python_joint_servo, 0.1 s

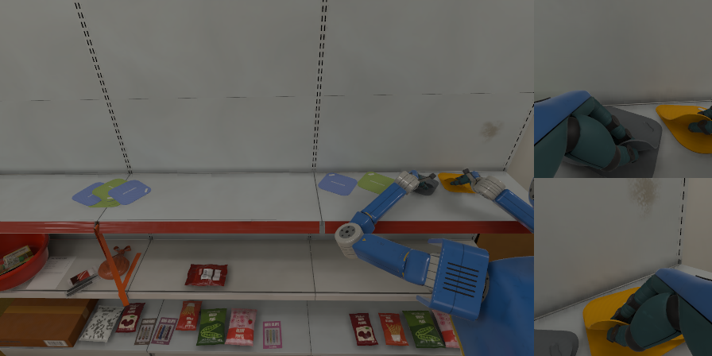R joints 54 30 -36 102 9 -84 111, 709 -49 1078, 58 47 -66, 70 -71 11, 2, tips 14 36 125, 20 49 125, 4 57 124. L joints 48 51 -32 105 -128 52 -102, 668 89 1077, 20 -72 -66, -98 -18 -11, 0, tips 15 -38 125, 21 -50 126, 4 -56 124. Torso joints 601. Base. Camera -522 611 1889, 82 11 -56, 12 -99 -3
right.servo_j([0.950, 0.517, -0.637, 1.773, 0.152, -1.472, 1.937])
right.gripper.move(0.002)
right.move_thumb(0.014, 0.036, 0.125)
right.move_index(0.020, 0.049, 0.125)
right.move_middle(0.004, 0.057, 0.124)
left.servo_j([0.831, 0.895, -0.559, 1.834, -2.227, 0.903, -1.788])
left.gripper.move(0.000)
left.move_thumb(0.015, -0.038, 0.125)
left.move_index(0.021, -0.050, 0.126)
left.move_middle(0.004, -0.056, 0.124)
torso.move(0.601)
base.move(0.000, 0.000, 0.000)

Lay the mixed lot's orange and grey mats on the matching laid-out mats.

right.servo_j([0.943, 0.514, -0.641, 1.773, 0.147, -1.468, 1.940])
right.gripper.move(0.000)
right.move_thumb(0.016, 0.051, 0.120)
right.move_index(0.020, 0.039, 0.121)
right.move_middle(0.004, 0.056, 0.124)
left.servo_j([0.824, 0.895, -0.561, 1.837, -2.231, 0.900, -1.787])
left.move_thumb(0.016, -0.053, 0.120)
left.move_index(0.020, -0.039, 0.122)
